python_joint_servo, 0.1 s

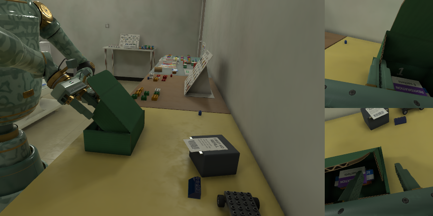R joints 91 33 -117 132 52 -109 147, 458 -123 924, 77 -1 -64, 0 -100 2, 66. L joints 39 29 -87 114 -21 -102 123, 466 84 905, 100 0 -8, 0 -100 -1, 2. Torso joints 324. Base. Camera 731 -756 1176, -8 94 -33, 99 10 5
right.servo_j([1.589, 0.573, -2.038, 2.301, 0.907, -1.900, 2.568])
right.gripper.move(0.066)
left.servo_j([0.674, 0.511, -1.512, 1.996, -0.374, -1.777, 2.149])
left.gripper.move(0.002)
torso.move(0.324)
base.move(0.000, 0.000, 0.000)

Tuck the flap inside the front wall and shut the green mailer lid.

right.servo_j([1.648, 0.598, -2.018, 2.366, 1.031, -1.896, 2.558])
left.servo_j([0.674, 0.507, -1.510, 1.990, -0.367, -1.779, 2.144])
left.gripper.move(0.000)
